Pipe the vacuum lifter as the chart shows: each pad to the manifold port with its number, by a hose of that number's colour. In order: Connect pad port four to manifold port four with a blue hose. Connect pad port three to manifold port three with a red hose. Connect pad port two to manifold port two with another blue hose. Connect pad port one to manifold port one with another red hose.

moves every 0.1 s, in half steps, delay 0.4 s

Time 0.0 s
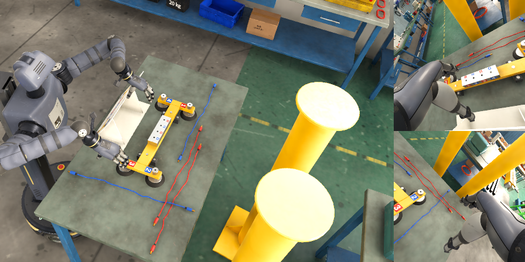C551 R447822461500600500600500491096t515488623i521606624m504606625r487607622l472604602e354780420 L465838566500600500400500509096t515512623i521394624m504394625r487393622l472396602e424816643

hold
R500496500 L500496500
R500486500e500488500 L500486500e500488500
R500474500e500472500 L500474500e500472500
R500462500e500460500 L498462500e500460500
R498452500e500456500 L498452500e500456500
R498446500e500454502 L500446500e500452498
R500450500e500454502 L500448500e500454498
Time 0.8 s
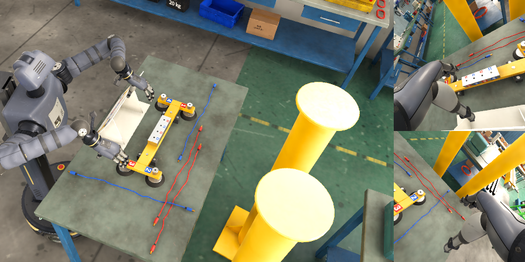C551 R448819461500600500600500491096t515488623i521606624m504606625r487607622l472604602e354777420 L465835566500600500400500509096t515512623i521394624m504394625r487393622l472396602e424813643

R500456500e500456502 L500456500e500456500
R500458502e500458500 L500460500e500458500
R500458502e500458500 L500458500e500458500
R500458500e500458500 L500458500e500458500
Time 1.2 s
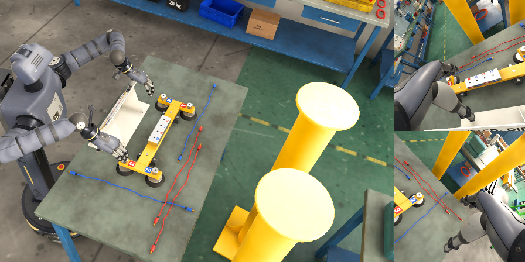C551 R447808461500600500600500491096t515488623i521606624m504606625r487607622l472604602e354767421 L465824566500600500400500509096t515512623i521394624m504394625r487393622l472396602e424803643

R500458500e500458500 L500458500e500460500
R500460500e500460500 L500460502e500460500
R500462500e500462498 L500460502e500460500
R500462500e500460498 L500460500e500460500
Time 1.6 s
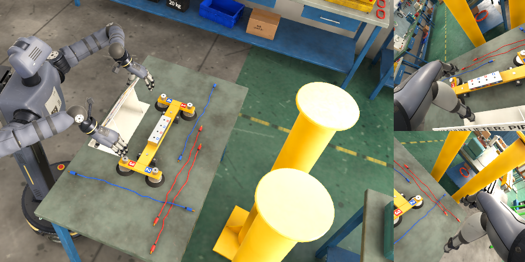C551 R447800461500600500600500491096t515488623i521606624m504606625r487607622l472604602e354760421 L465816566500600500400500509096t515512623i521394624m504394625r487393622l472396602e424796643

R498458500e500458500 L500460500e500458500
R498458500e500458500 L498460500e500458500
R500462500e500460498 L498462500e500460502
R500472500e500462498 L500472500e500466502
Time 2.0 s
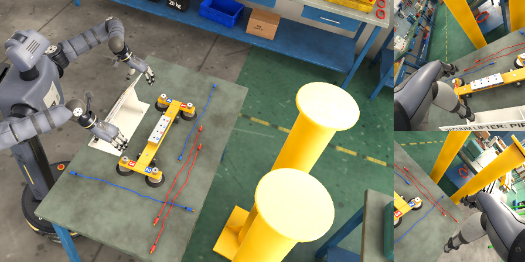C551 R448791461500600500600500491096t515488623i521606624m504606625r487607622l472604602e354749421 L465806566500600500400500509096t515512623i521394624m504394625r487393622l472396602e424786643

R500486500e500476498 L500486500e500480502
hold
hold
hold
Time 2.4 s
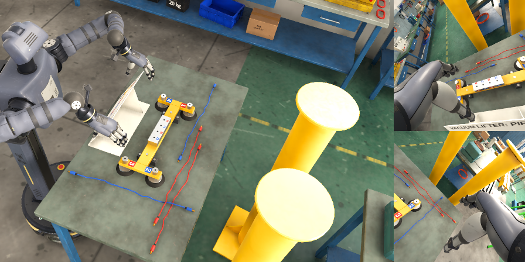C551 R447783461500600500600500491096t515488623i521606624m504606625r487607622l472604602e354740420 L465798566500600500400500509096t515512623i521394624m504394625r487393622l472396602e424777643

hold
L500498500
B500500501
L500498500 B500500506
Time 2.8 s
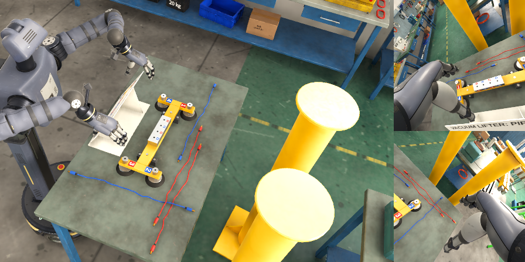C551 R447782461500600500600500491096t515488623i521606624m504606625r487607622l472604602e354740420 L465798566500600500400500509096t515512623i521394624m504394625r487393622l472396602e424776643

B500500513
B500500520
L500500504 B500500526
B500500533
B500500539
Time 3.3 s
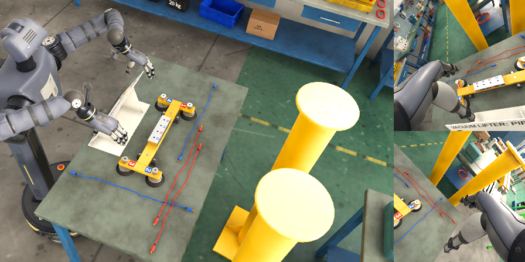C551 R448782462500600500600500492096t515488623i521606624m504606625r487607622l472604602e355740420 L465798567500600500400500508096t515512623i521394624m504394625r487393622l472396602e424776644

R502498502 B500500545
B501500550
R500500502 L500500502 B501500556
B500500561
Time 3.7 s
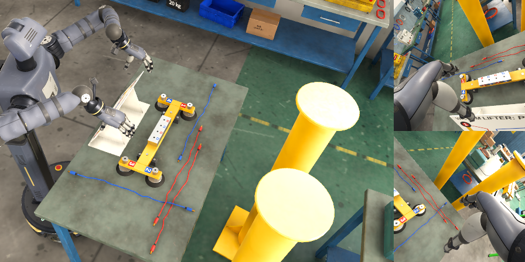C551 R454782472500600500600500500096t515488623i521606624m504606625r487607622l472604602e364740422 L462798578500600500400500500096t515512623i521394624m504394625r487393622l472396602e416776650

R500500502 B500500565
R498498502 L496498502 B500500569
R498498502 B500500573
B500500577
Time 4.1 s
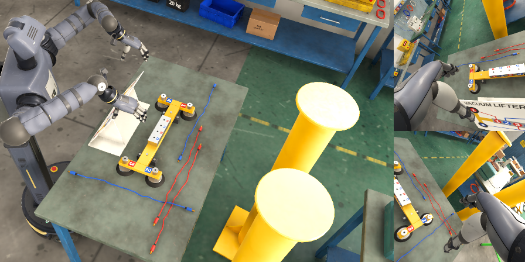C551 R464782491500600500599500516096t515488623i521606624m504606625r487607622l472604602e381739427 L455798597500600500401500484096t515512623i521394624m504394625r487393622l472396602e399776660

B501500580
B501500582
B500500583
B500500585
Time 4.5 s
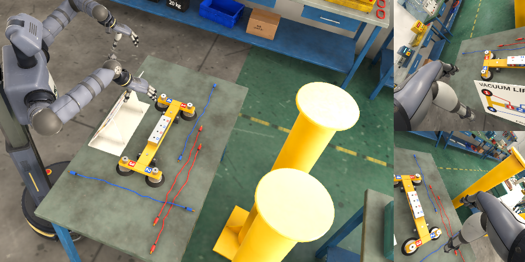C551 R471782519500600500593500536096t515488623i521606624m504606625r487607622l472604602e404739439 L440798620500600500407500464096t515512623i521394624m504394625r487393622l472396602e372776670

B501500586
B501500586
B500500586
B500500586
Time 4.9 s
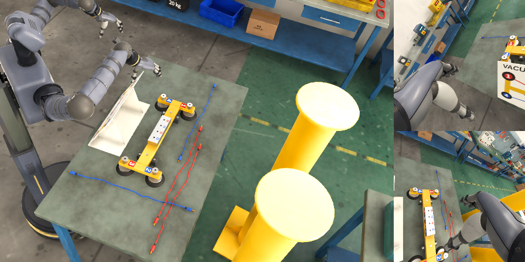C551 R472782557500600500580500560096t515488623i521606624m504606625r487607622l472604602e431739464 L414798646500600500420500440096t515512623i521394624m504394625r487393622l472396602e331776675

B500500584
B501500582
B501500579
L500500500 B500500576
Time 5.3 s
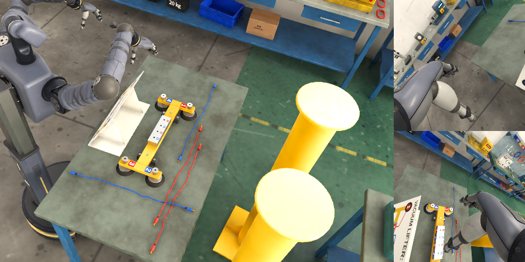C551 R464782591500600500562500579096t515488623i521606624m504606625r487607622l472604602e448739490 L385798662500600500438500421096t515512623i521394624m504394625r487393622l472396602e297776669

B500500573
B500500570
B501500565
B500500560
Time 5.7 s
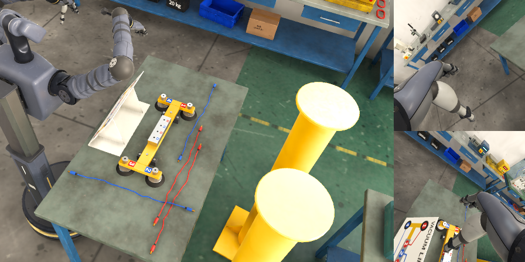C551 R448782619500600500541500591096t515488623i521606624m504606625r487607622l472604602e457739518 L354798670500600500459500409096t515512623i521394624m504394625r487393622l472396602e268776656

L502500500 B500500555
B500500550
B501500544
R502500498 B500500538
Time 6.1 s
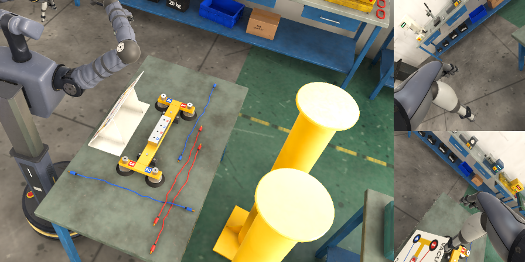C551 R430782639500600500522500597096t515488623i521606624m504606625r487607622l472604602e459739542 L328798670500600500477500403096t515512623i521394624m504394625r487393622l472396602e247776640

L502500500 B500500532
B500500526
B500500519
R502500498 B500500512
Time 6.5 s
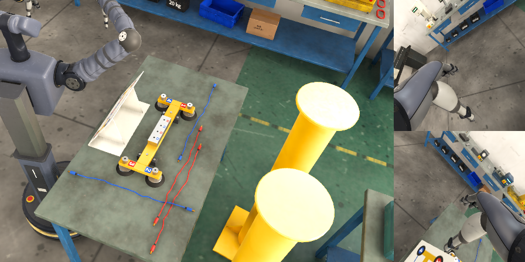C551 R416782651500600500509500600096t515488623i521606624m504606625r487607622l472604602e457739558 L311798668500600500491500400096t515512623i521394624m504394625r487393622l472396602e234776627

L504498500
B501500499
L502500500 B503500493
R502500500 B505500486
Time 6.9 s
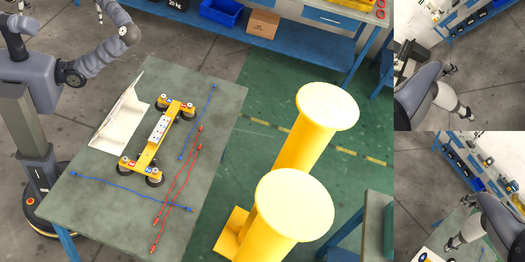C551 R410782655500600500503500600096t515488623i521606624m504606625r487607622l472604602e456739564 L304798666500600500497500400096t515512623i521394624m504394625r487393622l472396602e230776621

B506500480
B508500475
B511500469
R502500498 B513499464
